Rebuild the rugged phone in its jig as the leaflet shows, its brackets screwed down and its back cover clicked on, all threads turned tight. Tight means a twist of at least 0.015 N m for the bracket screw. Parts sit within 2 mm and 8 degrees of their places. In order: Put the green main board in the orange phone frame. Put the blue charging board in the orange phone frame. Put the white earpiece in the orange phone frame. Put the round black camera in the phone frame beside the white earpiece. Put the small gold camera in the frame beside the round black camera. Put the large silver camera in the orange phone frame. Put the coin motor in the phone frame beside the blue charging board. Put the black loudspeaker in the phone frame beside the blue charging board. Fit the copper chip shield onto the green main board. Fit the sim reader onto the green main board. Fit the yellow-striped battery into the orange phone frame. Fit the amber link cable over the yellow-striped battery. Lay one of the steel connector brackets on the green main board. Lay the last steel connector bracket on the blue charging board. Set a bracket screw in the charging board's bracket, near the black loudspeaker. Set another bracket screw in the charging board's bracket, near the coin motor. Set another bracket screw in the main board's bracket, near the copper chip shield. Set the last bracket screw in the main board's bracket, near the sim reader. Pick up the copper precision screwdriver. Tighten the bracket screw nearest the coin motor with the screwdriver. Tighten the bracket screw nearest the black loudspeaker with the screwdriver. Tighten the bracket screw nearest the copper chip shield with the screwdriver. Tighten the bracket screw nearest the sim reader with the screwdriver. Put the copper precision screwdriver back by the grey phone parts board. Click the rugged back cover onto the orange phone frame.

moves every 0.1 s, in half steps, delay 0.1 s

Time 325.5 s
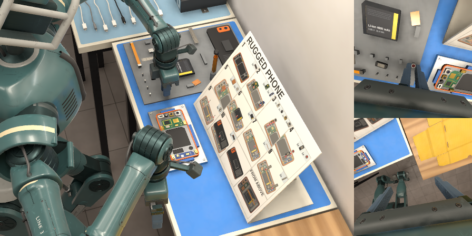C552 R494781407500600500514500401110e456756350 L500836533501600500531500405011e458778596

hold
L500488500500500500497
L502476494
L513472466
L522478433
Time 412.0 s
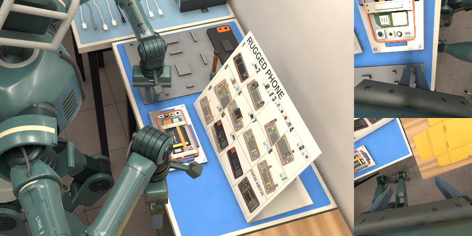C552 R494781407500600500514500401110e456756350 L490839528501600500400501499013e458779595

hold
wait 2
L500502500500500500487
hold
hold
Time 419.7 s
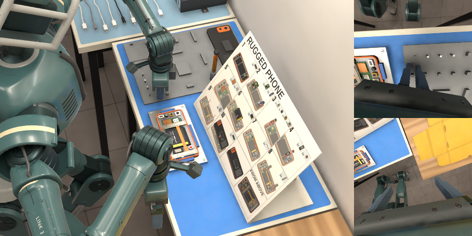C552 R494781407500600500514500401110e456756350 L496839533501600501497499600009e458775597

hold
hold
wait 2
L500490500
L500478500
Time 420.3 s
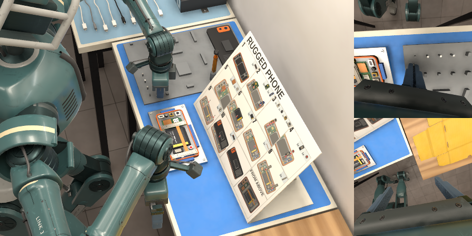C552 R494781407500600500514500401110e456756350 L496839533501600501497499600004e458775597

L500454500
L501432498499500497500
L505410483500502491500
L510404461498502480500e517458492
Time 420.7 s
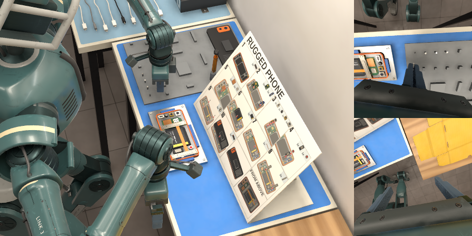C552 R494781407500600500514500401110e456756350 L496828532503600500497500600004e458769597

Re498500499 L519434426499504458500e535470476
L525472397498506440500
L527492383496508433500
L529492379497508431500
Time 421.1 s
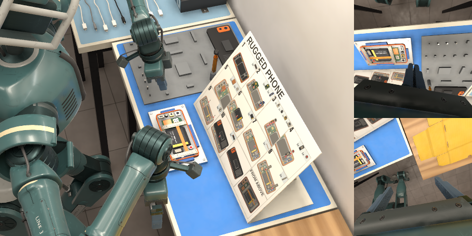C552 R494781407500600500514500401110e456756350 L499816518530595499500501600004e465765592

L527492379497508431500
L527490379498506429500
L525490382497506431500
L521498391499504436500
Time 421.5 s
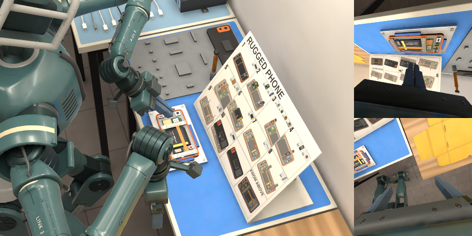C552 R494781407500600500514500401110e456756350 L505814492572569494507502600004e481771568

L514526419499504452500
L508556447499502467500
L504570476501502483500
L501564492
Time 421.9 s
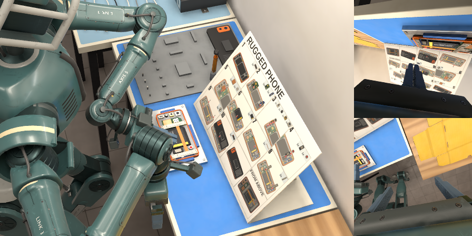C552 R494781407500600500514500401110e456756350 L507819474592538491509500600004e487779545

L500546500
L500530500
L500514500
hold
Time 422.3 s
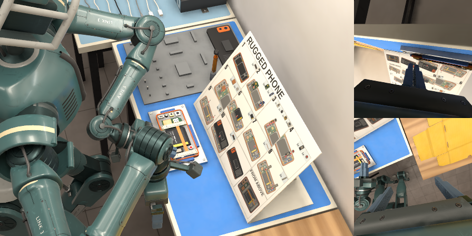C552 R494781407500600500514500401110e456756350 L508829473593536491510499600004e486785542

hold
hold
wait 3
L500506500
L500510500498500499500
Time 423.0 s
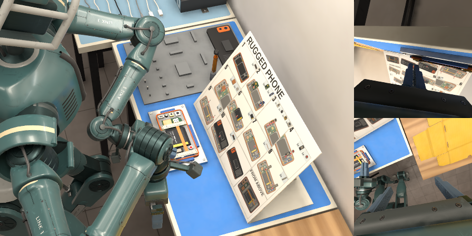C552 R494781407500600500514500401110e456756350 L508830473593536491510499600004e486785542

L500510500
L500508500
hold
L500502500
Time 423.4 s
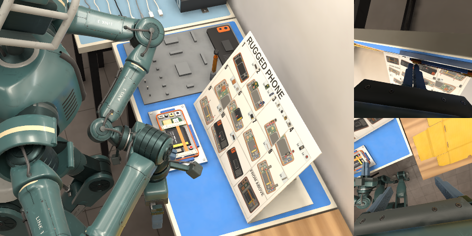C552 R494781407500600500514500401110e456756350 L508832473593536490510500599004e485786542

hold
hold
hold
L499500497
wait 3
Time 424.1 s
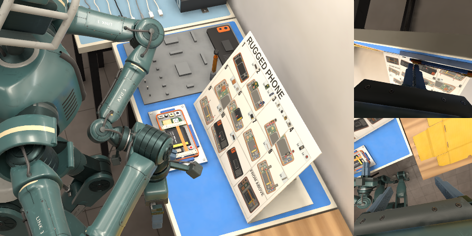C552 R494781407500600500514500401110e456756350 L508832473593536491510500600004e485786542

L500500500
L501500503
L500500504
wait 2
L500500500
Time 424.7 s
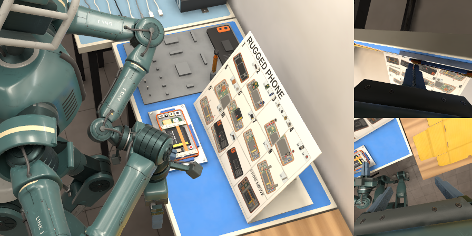C552 R494781407500600500514500401110e456756350 L508832473593536490510500599004e485786542

hold
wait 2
L500502500500500500510
hold
hold
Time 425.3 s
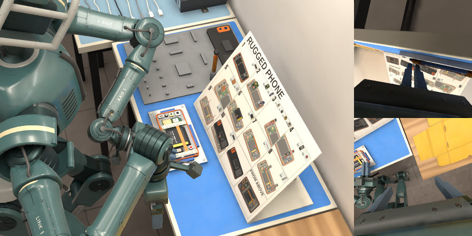C552 R494781407500600500514500401110e456756350 L508832473593535490510500599014e485786542

hold
L500498500
L500488500
L501474498
L500460500
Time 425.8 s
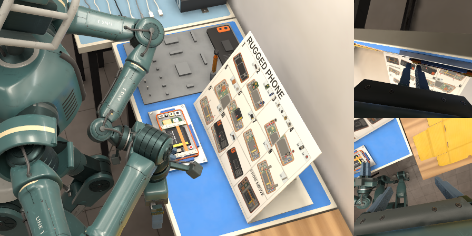C552 R494781407500600500514500401110e456756350 L508831473593536491510500600014e485786542

L500450500
L500442500
L500442504501498503510
L491450531497496516500e502464540
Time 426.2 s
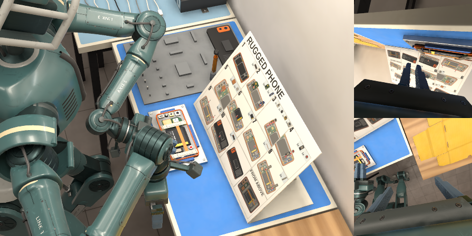C552 R494781407500600500514500401110e456756350 L507819473593536491510500600014e487779544

L482462562492494534500
L472482595489492550500
L465502616489488561500
L459512624489484565500
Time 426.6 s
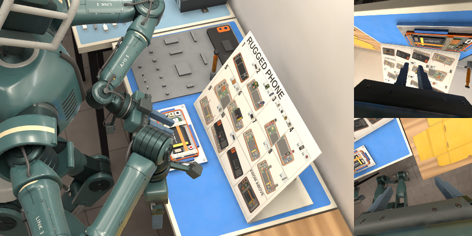C552 R494781407500600500514500401110e456756350 L503813488580560493504507600024e481774568

L456514625490482568500
L455512624495482567500
L455508622497480566500
L457506619498478565500
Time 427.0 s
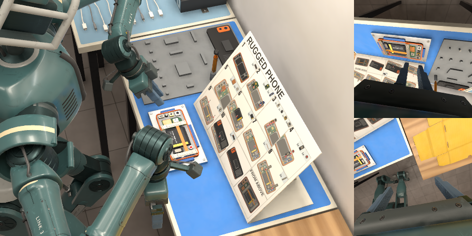C552 R494781407500600500514500401110e456756350 L496815512548588496489511599024e467770589

L459512609498480560500
L467536586502484546500
L476560559503490532500
L488570532503494519500
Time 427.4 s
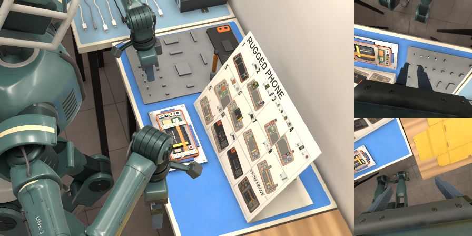C552 R494781407500600500514500401110e456756350 L487819534509600499472503596024e450768602

L495564511
L499546502
L500530500
hold
